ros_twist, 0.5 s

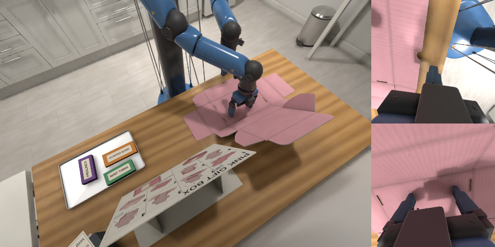R 529 56 16, 7 0 -100, -4 -100 0, 94. L 312 115 33, 1 0 -100, -100 1 -1, 0. Base. Camera 811 -344 692, -45 19 -87, 49 87 -6

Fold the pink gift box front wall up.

right_twist: {linear: {x: 0.000, y: 0.000, z: 0.000}, angular: {x: 0.00, y: 0.00, z: 0.00}}
right_gripper: {position: 0.094}
left_twist: {linear: {x: 0.044, y: 0.007, z: -0.042}, angular: {x: 0.00, y: 0.01, z: -0.05}}
left_gripper: {position: 0.000}
cmd_vel: {linear: {x: 0.000, y: 0.000}, angular: {z: 0.000}}
